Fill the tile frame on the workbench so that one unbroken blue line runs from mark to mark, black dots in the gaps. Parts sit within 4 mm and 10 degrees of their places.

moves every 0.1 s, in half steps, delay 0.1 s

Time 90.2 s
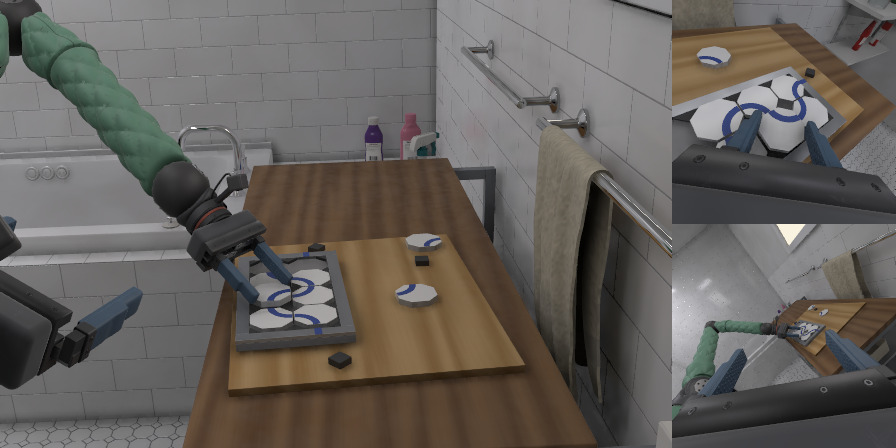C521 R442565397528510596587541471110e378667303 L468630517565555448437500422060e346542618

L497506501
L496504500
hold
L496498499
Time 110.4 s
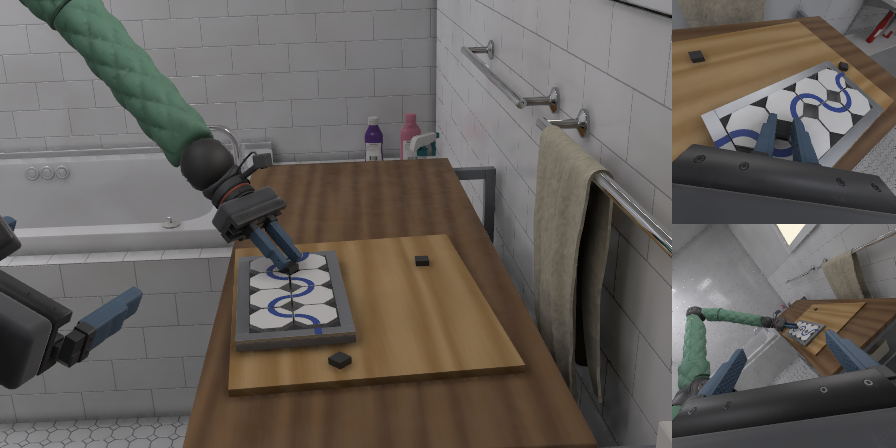C521 R442565397528510596587541471110e378667303 L474630541563560450438500422021e352509599

L496502499
L498498499
hold
hold
L496498499501500498510
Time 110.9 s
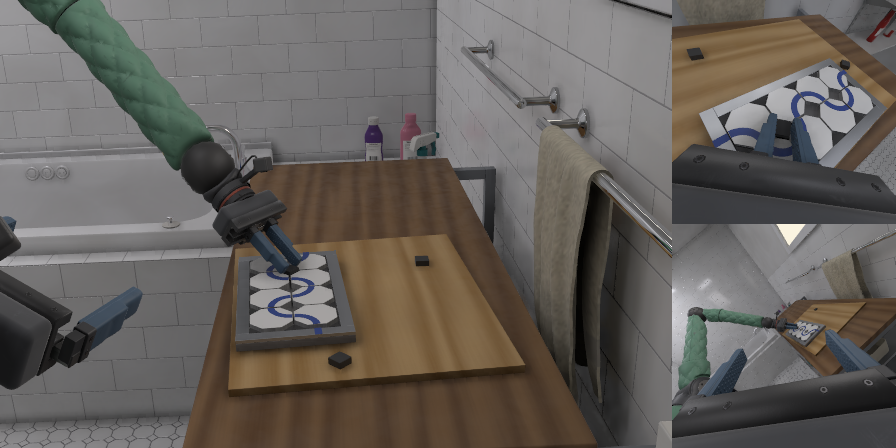C521 R442565397528510596587541471110e378667303 L474631541563560450438500422021e352510600

L496496499501500498507
hold
hold
hold
L498490499
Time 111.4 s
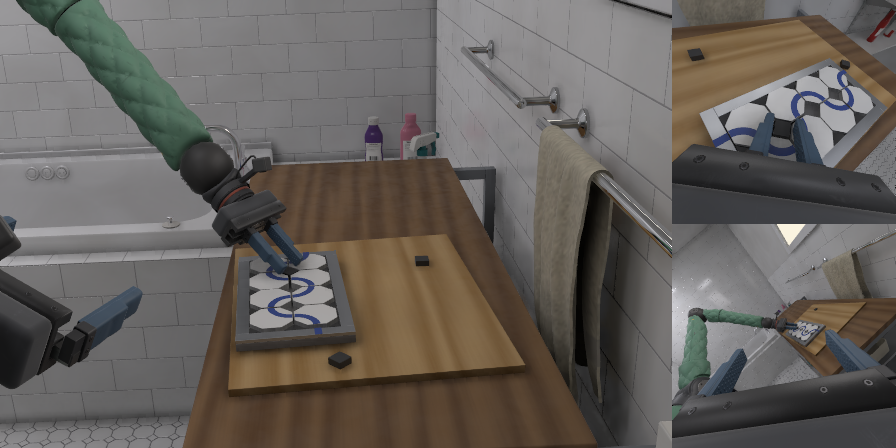C521 R442565397528510596587541471110e378667303 L473631541563559450438501422028e351511601

L500480500
L511472504500494500500
L527470508498488499508
L551480518498480499500
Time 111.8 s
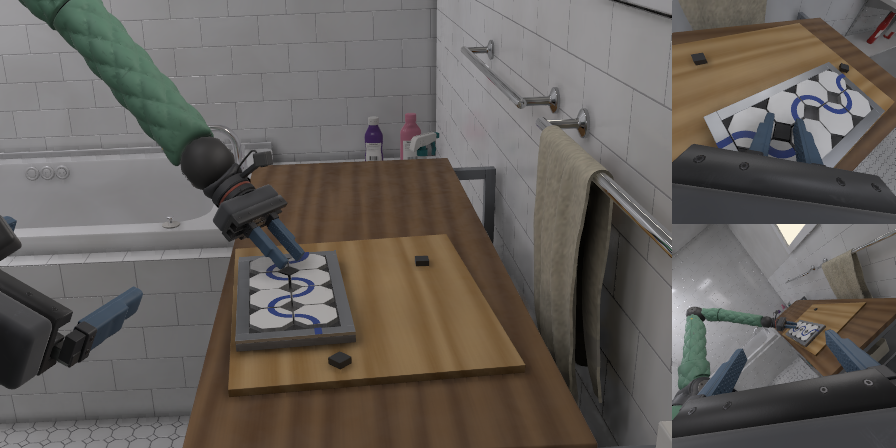C521 R442565397528510596587541471110e378667303 L474629541563559450438501422028e351509599

L573490526499472497500
L587494529499468497500e512634575
L587496529499468497500e521644568
L588494528500468496500e532648557
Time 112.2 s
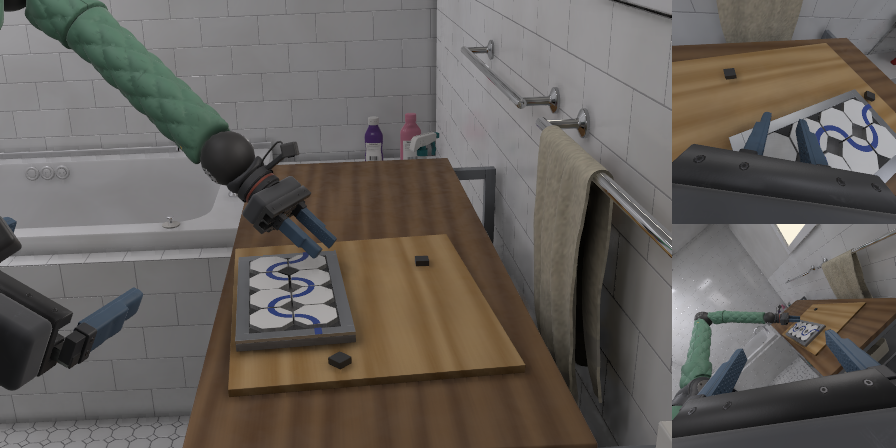C521 R442565397528510596587541471110e378667303 L490626546572558463454500411036e352524609

L582494525500468496500e538646545
L574494524500470496500e542630529
L562496524501474496500e545588511
L552498522501478498500e549546495
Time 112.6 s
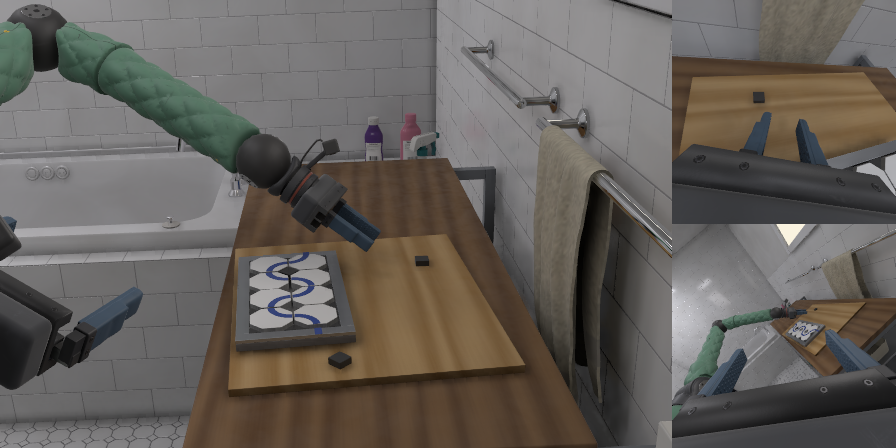C521 R443565397528510596587541471110e378667303 L508626552580557480476500403036e358551618

L547498518499480497500e553518486
L547502516500482496500e558498477
L551506518501480496500e565488471
L547508516501482498500
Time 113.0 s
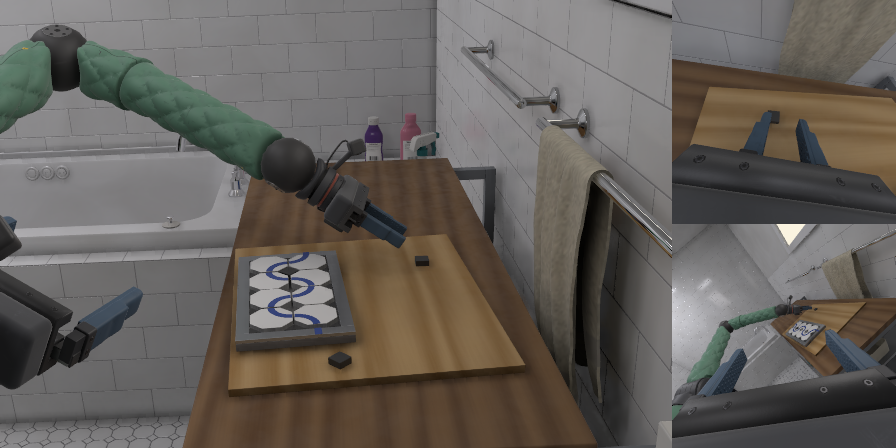C521 R442565397528510596587541471110e378667303 L520626557583556492491500400036e366557617

L532506510501488498500
L514502503501494498500
L500498500
L498494499
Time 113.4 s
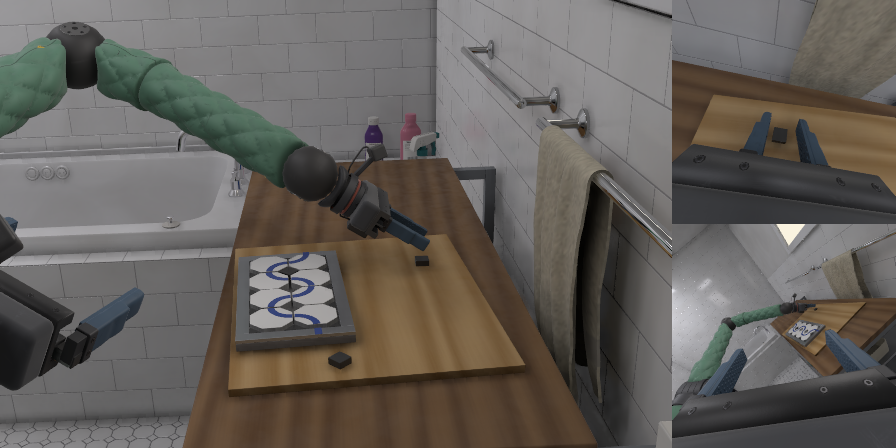C521 R443565397528510596587541471110e378667303 L527629559584555501500500400036e374556613

L498494499500498500500
L498496499
L496496499500500500500
L496500500
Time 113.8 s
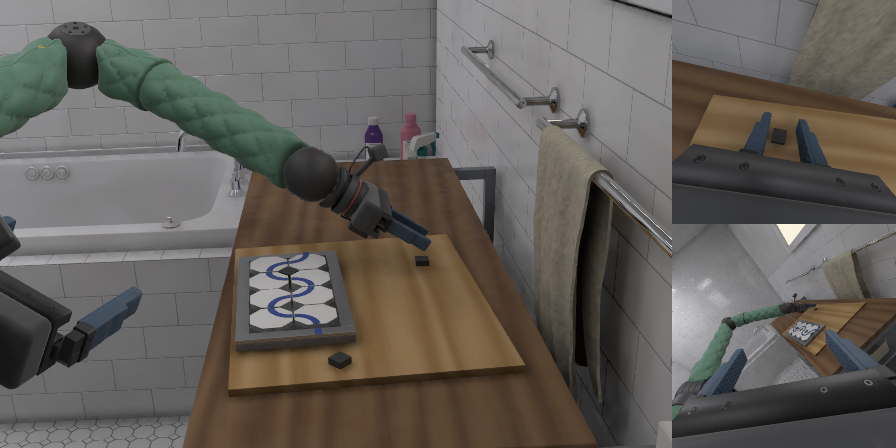C521 R442565397528510596587541471110e378667303 L528629559584555501501500400036e375556613

L496508500
L496516499500498500500
L496522499
L496520499
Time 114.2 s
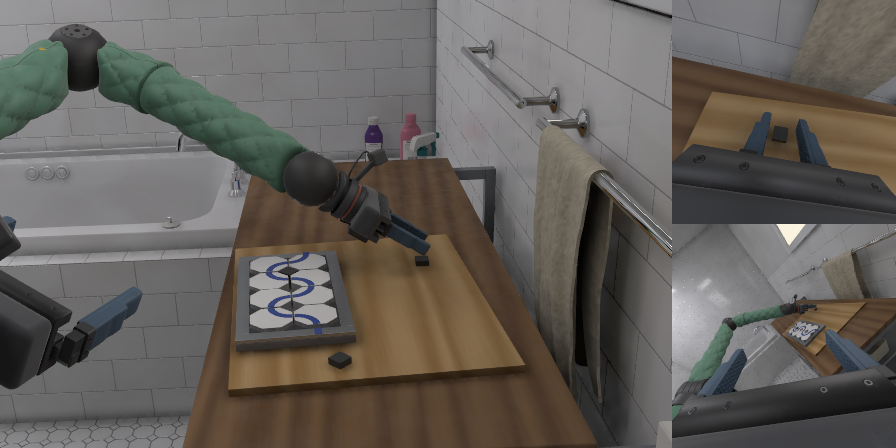C521 R442565397528510596587541471110e378667303 L528631559584555501501500400036e375557613

L496512500
L496504499
L496500499
hold
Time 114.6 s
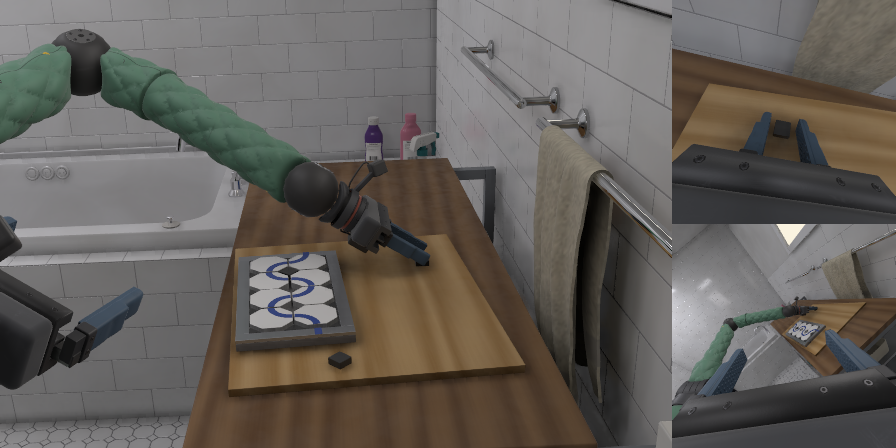C521 R442565397528510596587541471110e378667303 L527635559584555502502500400036e376559613

hold
L497496501500500500477
hold
L498494499
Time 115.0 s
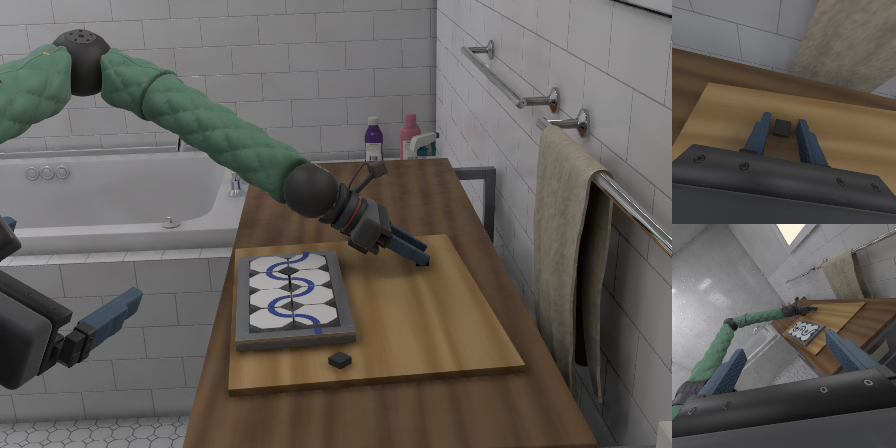C521 R442565397528510596587541471110e378667303 L527636559584555502502500400036e376559613

hold
hold
hold
L496492499
L496482499
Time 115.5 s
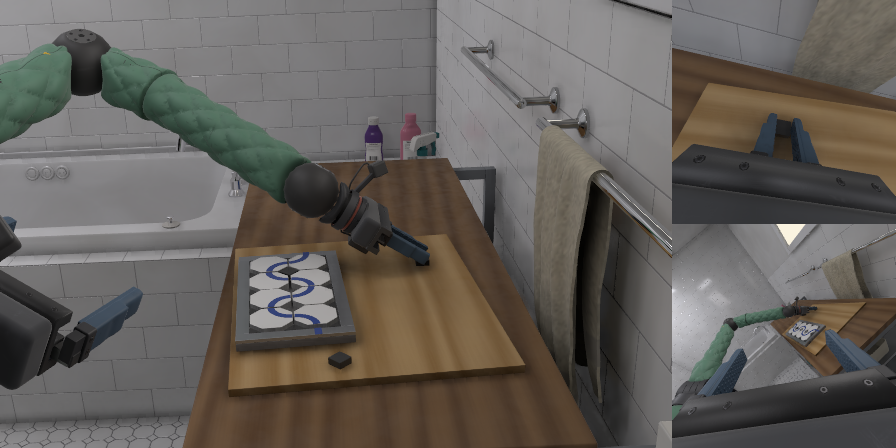C521 R442565397528510596587541471110e378667303 L527636559583555502502500400021e376559613

L491468496500502500500
L477454487500508500500
L460448476500514500500
L439458464500522500500e452544529
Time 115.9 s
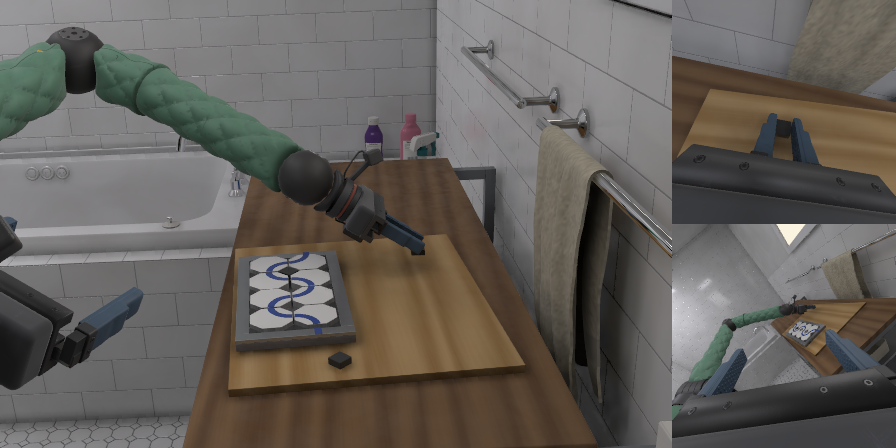C521 R443565397528510596587541471110e378667303 L524629557583555498498500400021e373559614

L424470453500528500500e437596540
L418484451500530500500e434620539
L420494447501530498500
L413498443501534498500e445634515
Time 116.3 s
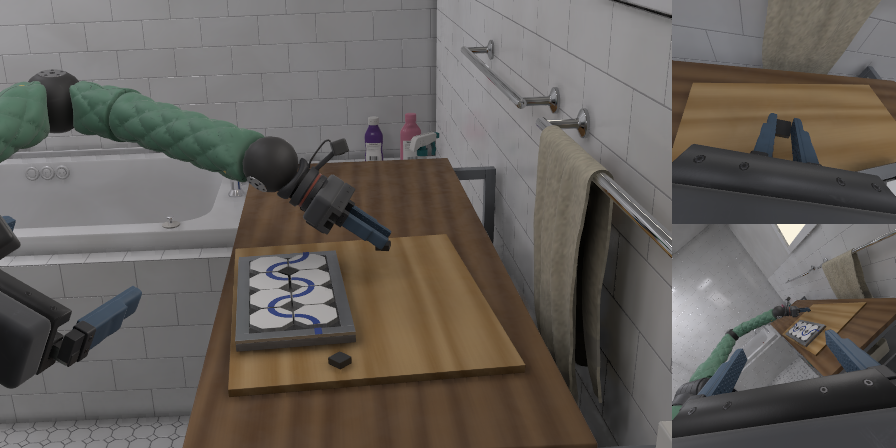C521 R442565397528510596587541471110e378667303 L509624547581555482478500402021e358578622

L407496441500536500500e449622504
L401500440499536502500e449614498
L406502438498536499500e458592492
L415510443500534500500e464562495
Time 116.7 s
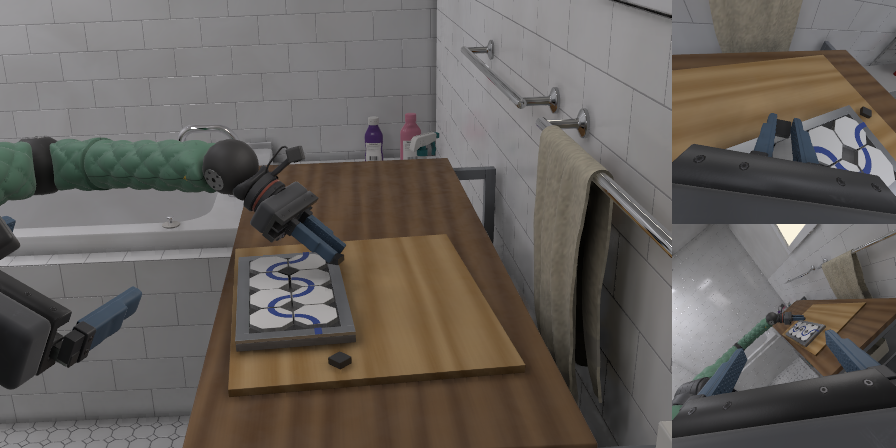C521 R442565396528510596587541471110e378667303 L489624535574555462454500411021e345610624

L424512452500530500500e470540495
L446512466499520502500
L469508480499510502500
L487504491500504500500
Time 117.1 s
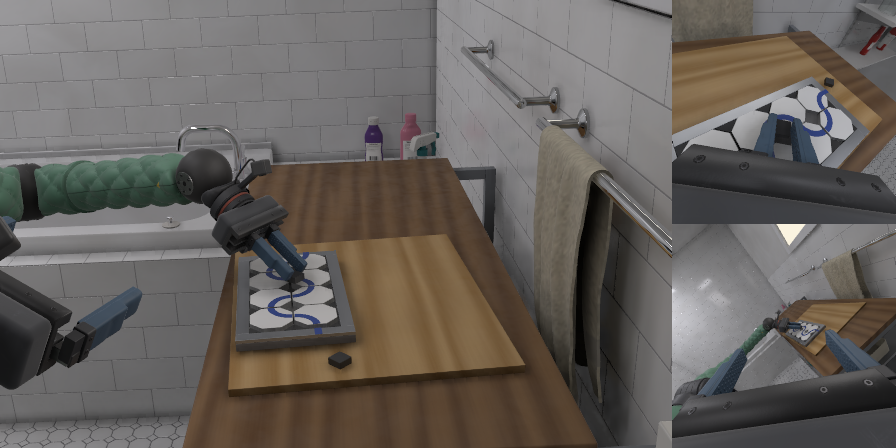C521 R442565397528510596587541471110e378667303 L476627526566555449439500421021e337623622

L495500496500502500500
hold
hold
L496500500
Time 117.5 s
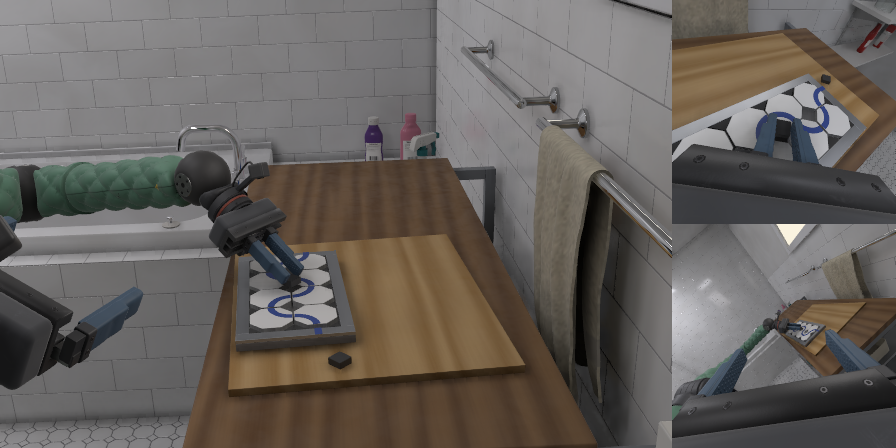C521 R442565397528510596587541471110e378667303 L475628525565555448438500422021e336623622

L496504500
L496506499
L498508499
L498506499
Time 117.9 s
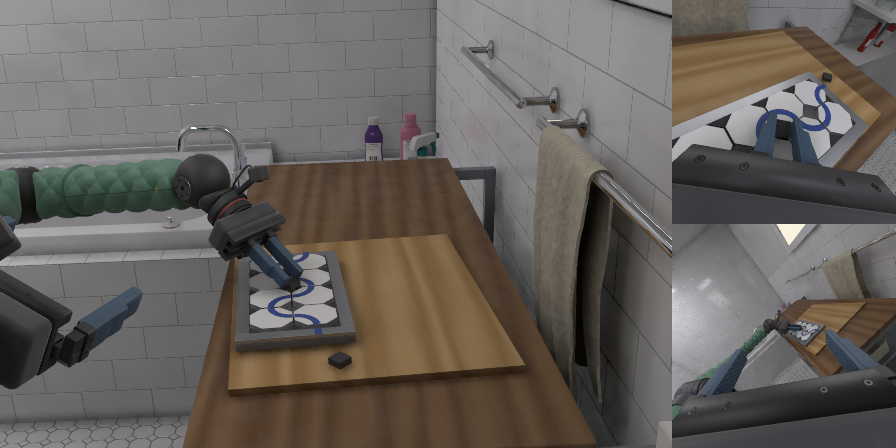C521 R442565397528510596587541471110e378667303 L475629526565555448438500422021e336624622

L498504499
hold
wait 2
L496496499500500500510
L496496499500500500507
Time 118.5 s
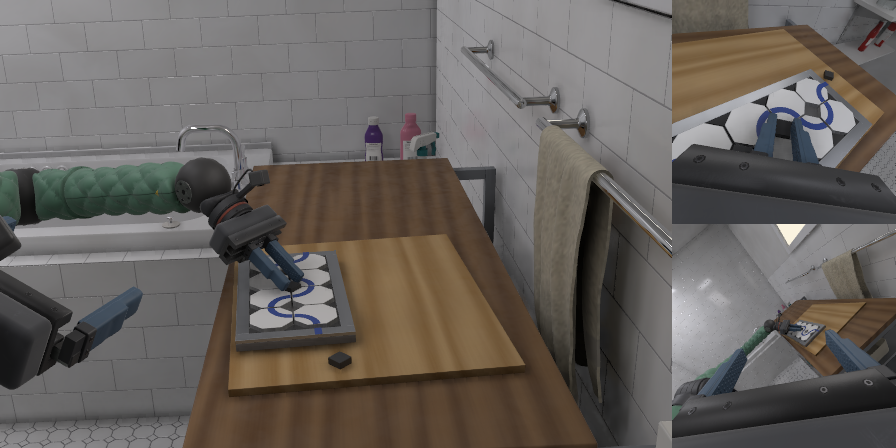C521 R442565397528510596587541471110e378667303 L475631526565555448438500422021e335625622

hold
hold
L499492497
L499484497
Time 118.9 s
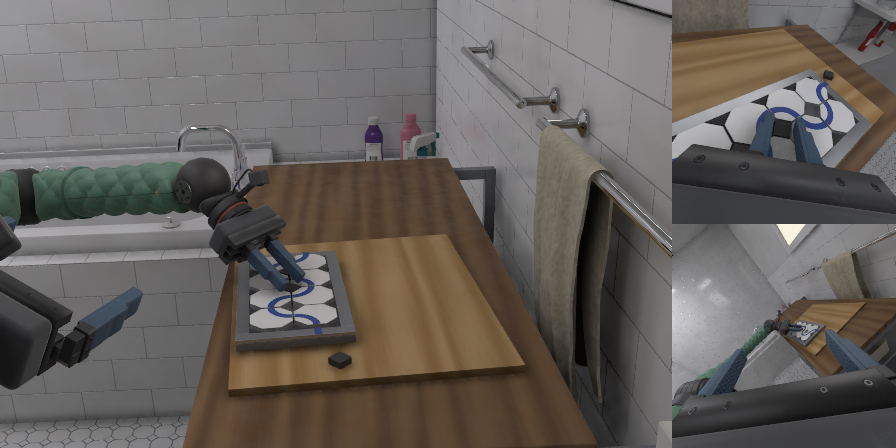C521 R442565397528510596587541471110e378667303 L475631526565555448438500422028e335625622

L500476489
L505472476500502500500
L513476460502502501508
L522482444502504501500e568380511
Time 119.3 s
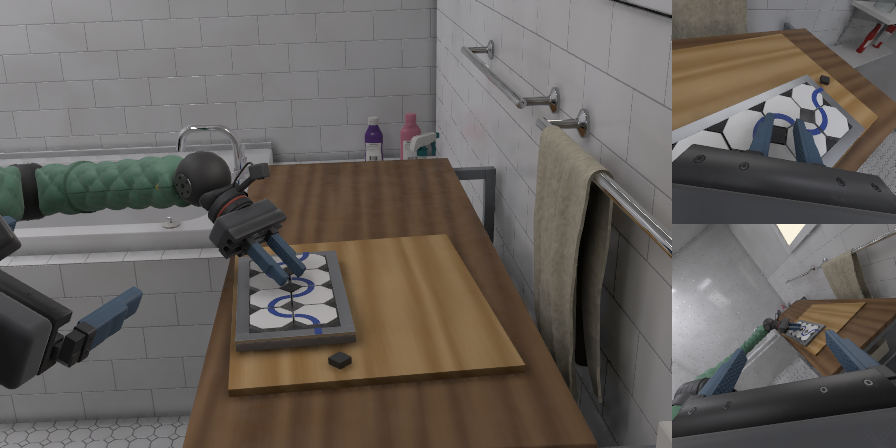C521 R442565397528510596587541471110e378667303 L476627523565555447437500422028e338621623

L524490432502504501500e578342509
L521494440502502501500
L517496451501502503500
L515496455501504503500e569342477
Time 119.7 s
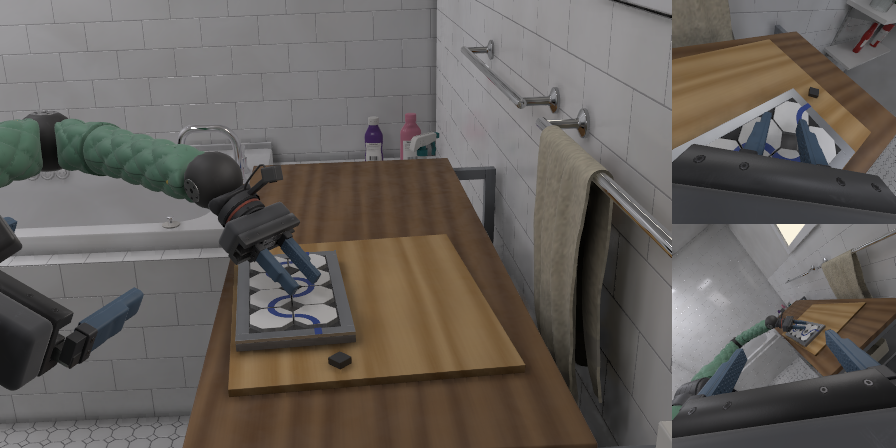C521 R443565397528510596587541471110e378667303 L481625511563556447436500423036e352594624

L514496452e571368467
L517498444502502501500e579378458
L527498431504504501500e595382442
L532502416503506503500
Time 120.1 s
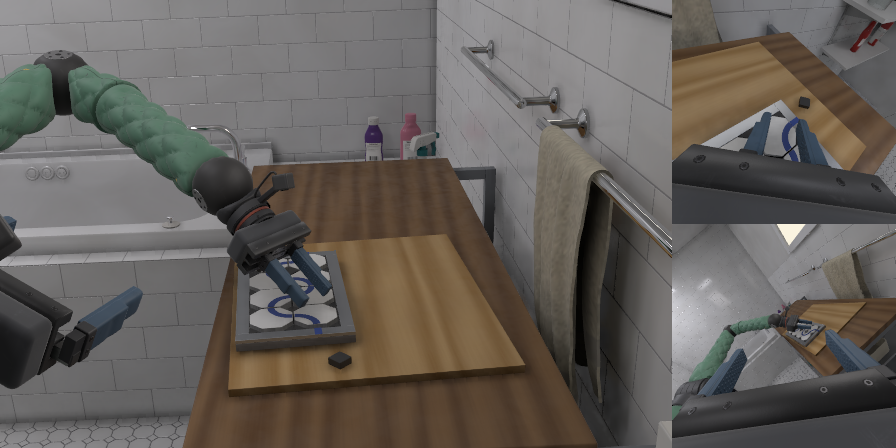C521 R442565397528510596587541471110e378667303 L485626501562558446434500425036e365567619

L531508415503504503500e605420427
L524512428502504501500e590446434
L515510450
L506506474500502500500
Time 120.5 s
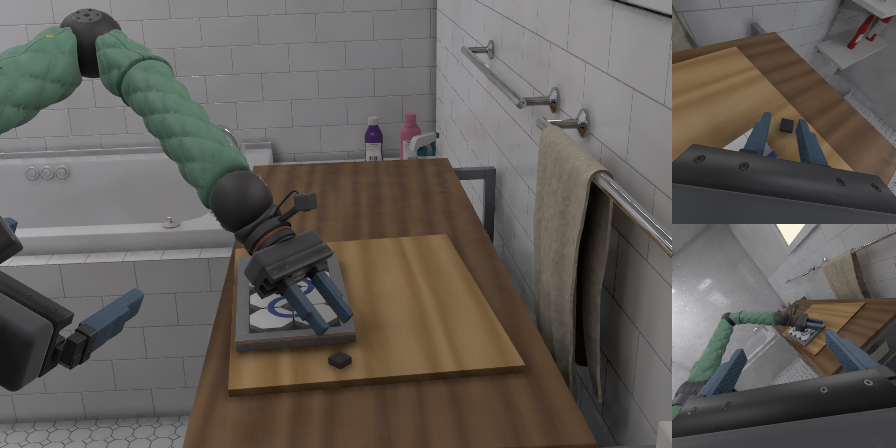C521 R443565396528510596587541471110e378667303 L493628483558560445432500427036e386549605

L501500492
L499496497
hold
hold
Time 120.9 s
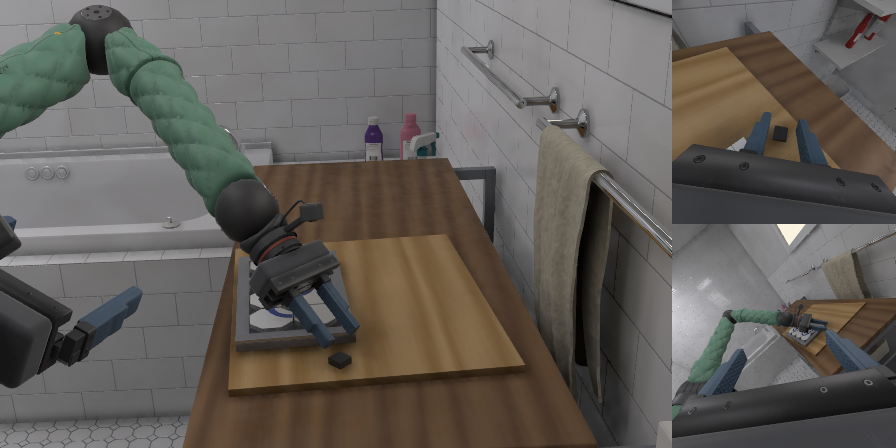C521 R442565397528510596587541471110e378666303 L494629480558560445431500428036e389548603

L499508497
L499518497
L498524499
L496522499
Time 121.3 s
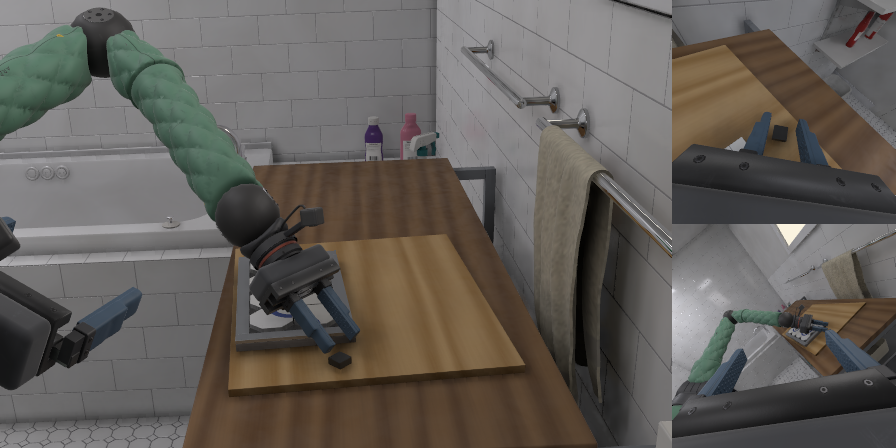C521 R442565396528510596587541471110e378666303 L494631480558560445431500428036e390550602

L496516499
L498506499
L498500499
hold
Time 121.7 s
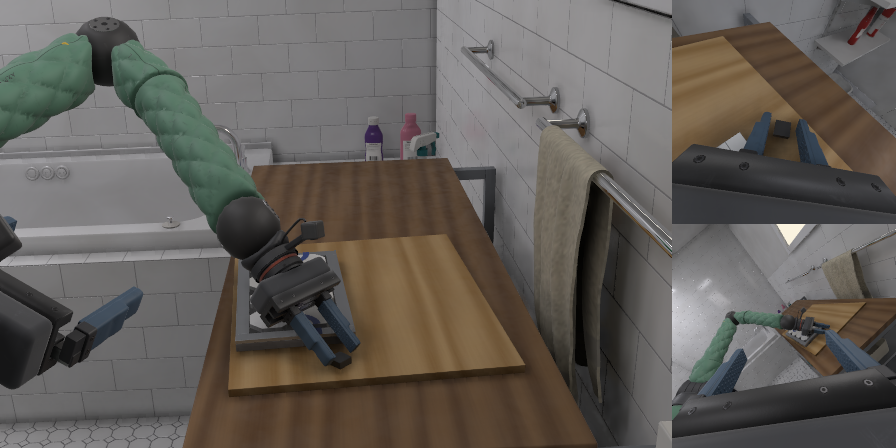C521 R442565397528510596587541471110e378666303 L494635480558560445431500428036e391553603

hold
L498496499500500500477
hold
hold
hold
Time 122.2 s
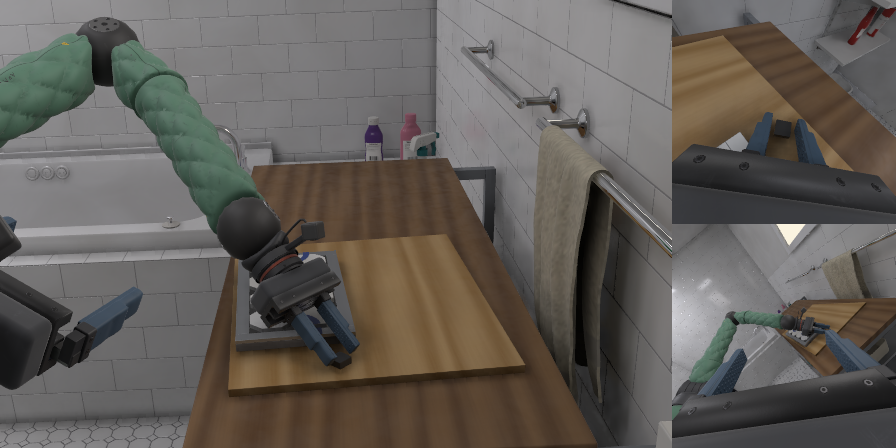C521 R442565397528510596587541471110e378666303 L494636480558560445431500428022e391553603

L496496499
L496486499
L495472502
L489458513
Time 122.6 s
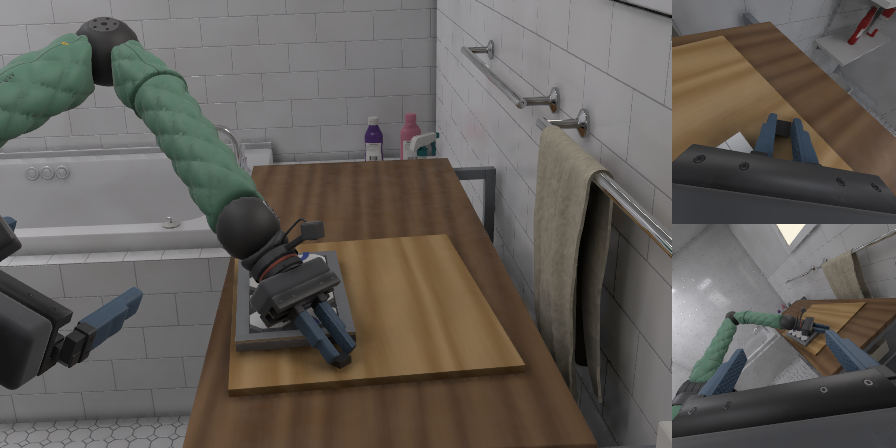C521 R443565397528510596587541471110e378666303 L494635480558560445431500428021e391553603

L480450529500498500500
L468454554500494500500
L457468571502494501500
L454486581502492501500
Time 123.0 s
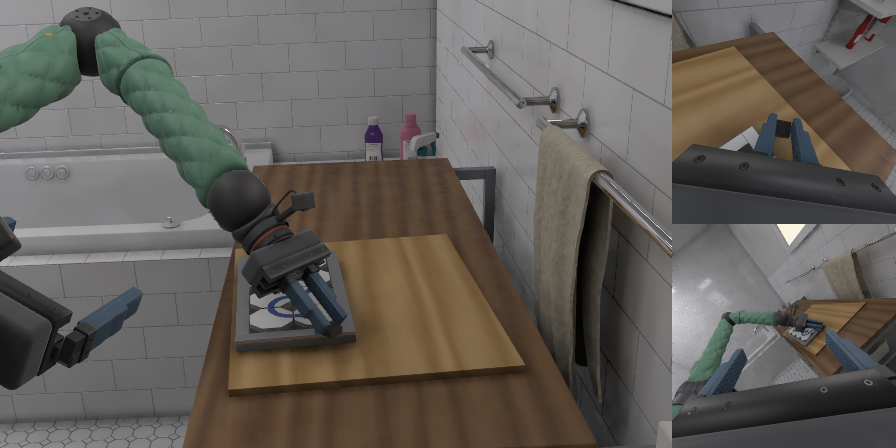C521 R442565397528510596587541471110e378666303 L490626486559560446432500426021e381550608

L455498577500492500500
L462506565500494500500e432594542
L470506549
L477506536502496501500
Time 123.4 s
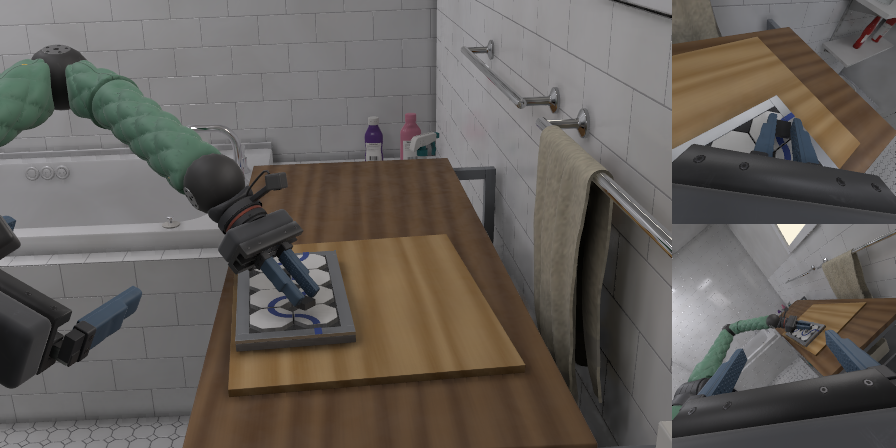C521 R442565397528510596587541471110e378667303 L481625502561560449436500423021e361570621

L480508531
L482506523
L488504515
Le502488501
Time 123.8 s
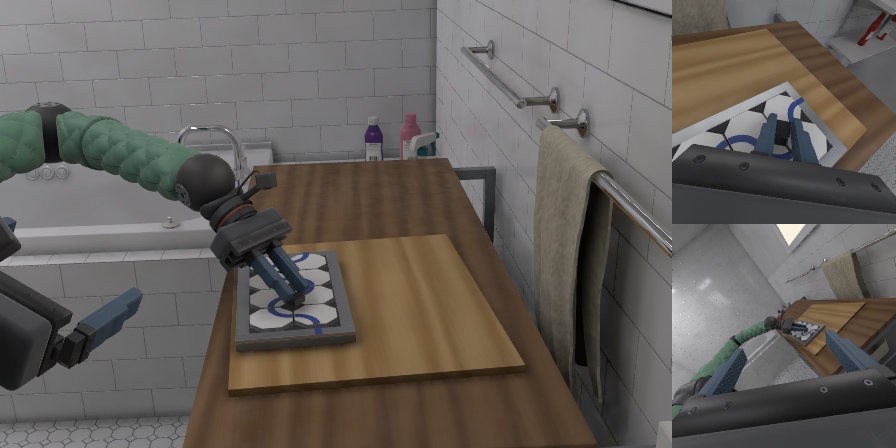C521 R442565397528510596587541471110e378667303 L477627509562561450437500422021e352596624

hold
hold
hold
L496500500
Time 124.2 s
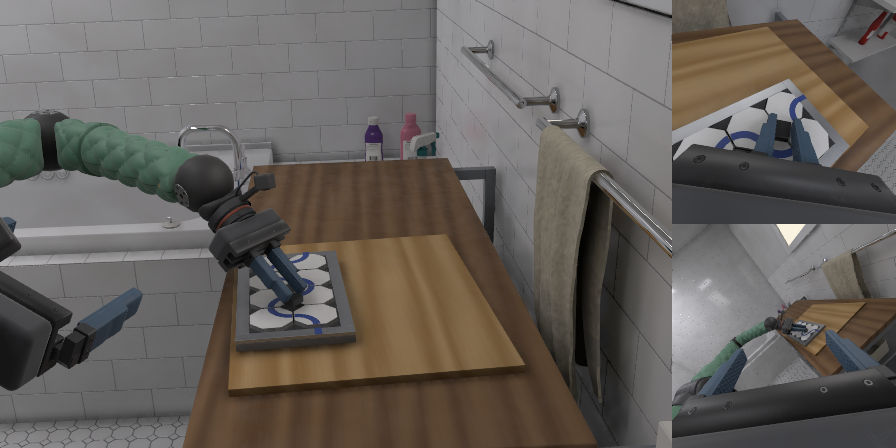C521 R442565396528510596587541471110e378667303 L477628510562561450437500422021e352598624

L496504500
L496506499
L496508499
L496506499
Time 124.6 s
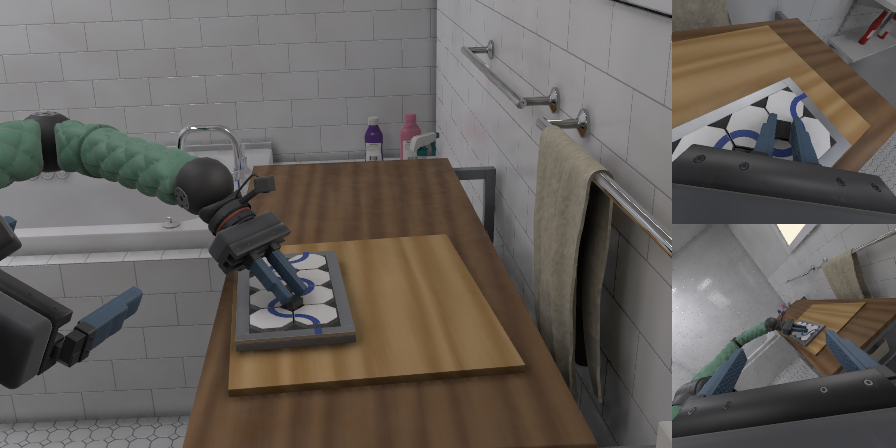C521 R442565397528510596587541471110e378667303 L477629510562561450437500422021e351598624

L496504500
hold
hold
hold
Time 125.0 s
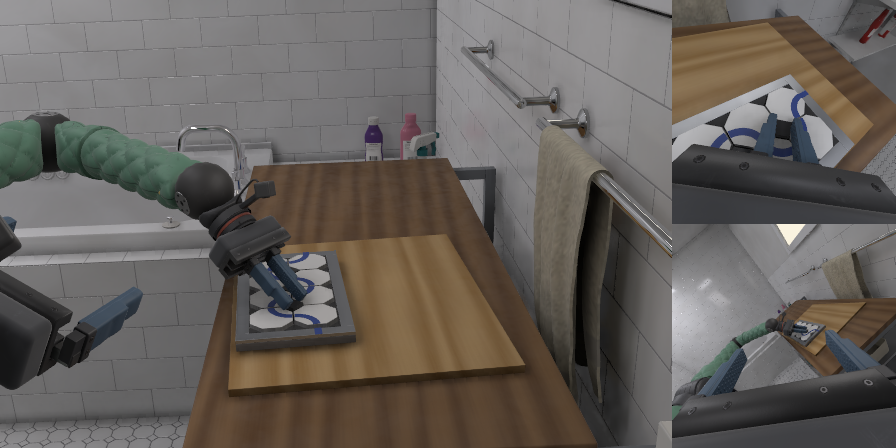C521 R442565397528510596587541471110e378667303 L477631510562561450437500422021e351598624

L496496499498500499510
L496496499498500499507
hold
hold
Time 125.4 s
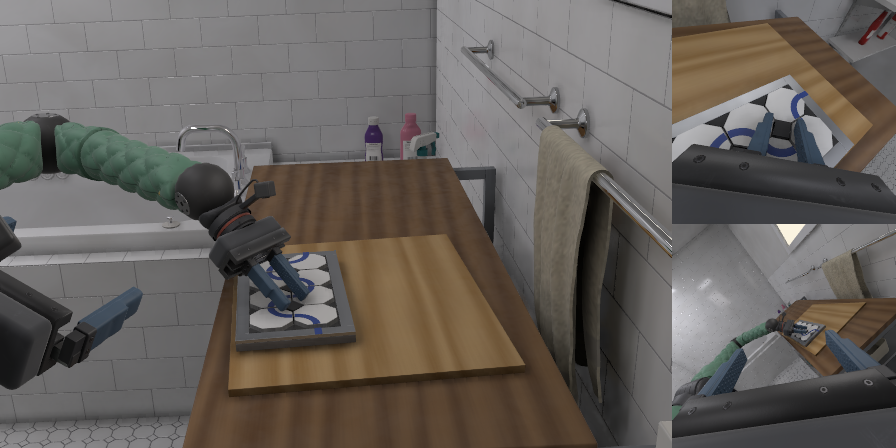C521 R442565397528510596587541471110e378667303 L477631510562560450437500422030e351599624

L496494500
L496490500
L495482502500496500500
L494472504502492501500
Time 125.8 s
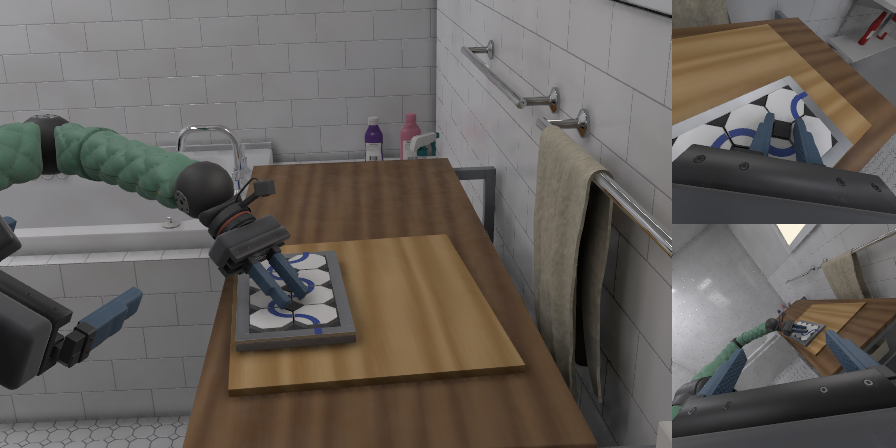C521 R442565397528510596587541471110e378667303 L477630510562560450438499422028e351600624

L491464507502486501540
L488456515502478501540
L486452518500472500540
L485446522500468500540
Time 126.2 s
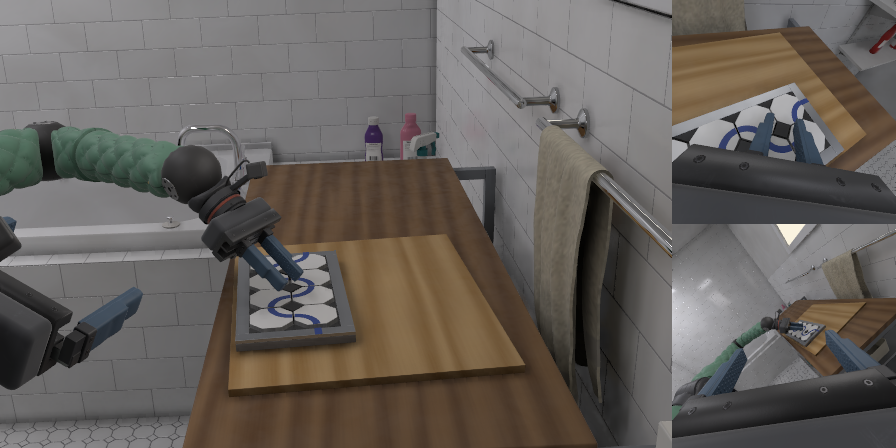C521 R442565397528510596587541471110e378667303 L475623512568561459448500414038e350603624

L483444521501466503540e510468502
L483442521501466503540e511454504
L483444521502468501522
L484446524502466501500
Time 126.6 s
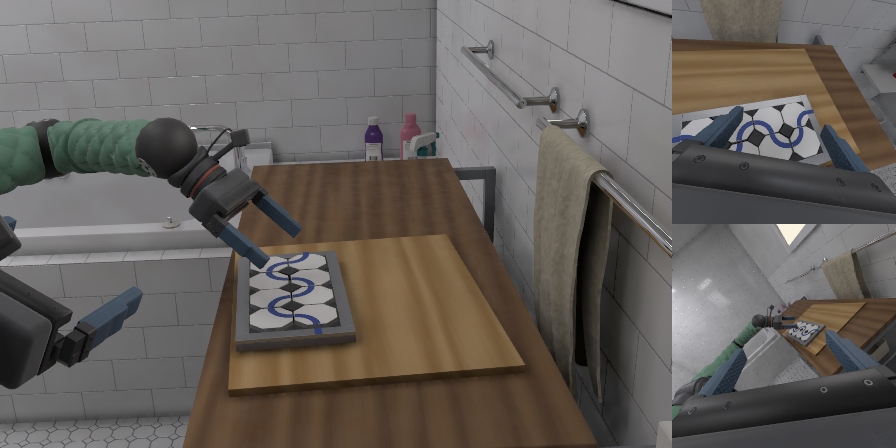C521 R442565397528510596587541471110e378667303 L472611517575562477471500404110e351602624

L485450522501466503500
L485452522501468503500
L484460520499470502500
L485466518499474502500
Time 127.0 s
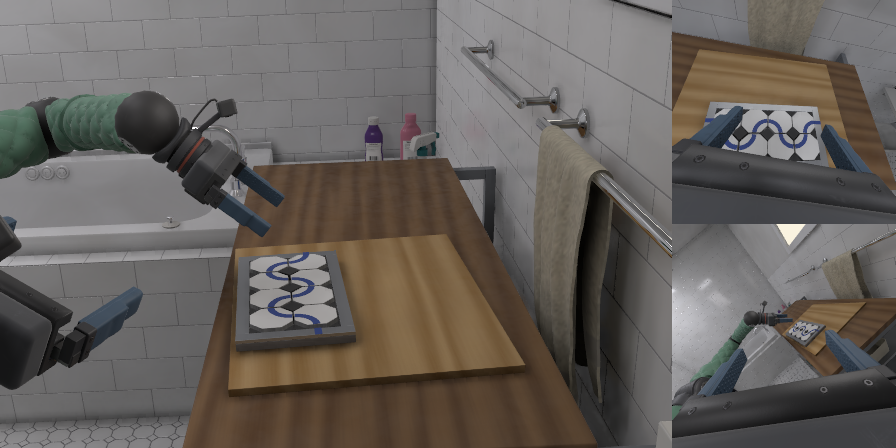C521 R442565397528510596587541471110e378667303 L470602522577563496495500400110e353591624

L489476513502480501500
L493486508502488501500
L495492502
hold
